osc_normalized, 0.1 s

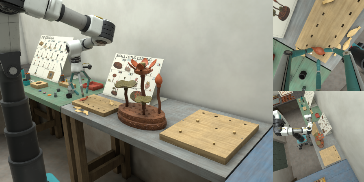R 421 108 67, 9 1 -100, -99 -7 -9, 47, tips 0 -31 200, 26 15 199, -26 15 200. Base. Camera -303 -1208 543, 63 71 -31, 74 -68 -4

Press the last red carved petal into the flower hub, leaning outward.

[0.003, -0.005, -0.019, 0.002, -0.013, 0.048, 0.45, 0.000, 0.000, 0.000, 0.000, 0.000, 0.000, 0.000, 0.000, 0.000, 0.000, 0.000, 0.000]
